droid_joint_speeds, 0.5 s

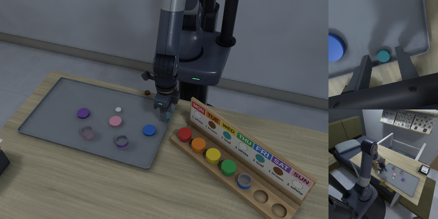R joints -7 34 110 0 36 -83, 412 43 29, 1 0 -100, -100 0 -1, 40. Torso joints 505. Base. Camera 1118 302 871, -63 -24 -74, -34 94 -1

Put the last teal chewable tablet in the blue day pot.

[0.00, 0.05, 0.02, 0.01, -0.08, -0.01, 0.84, 0.000, 0.000, 0.000, 0.000]
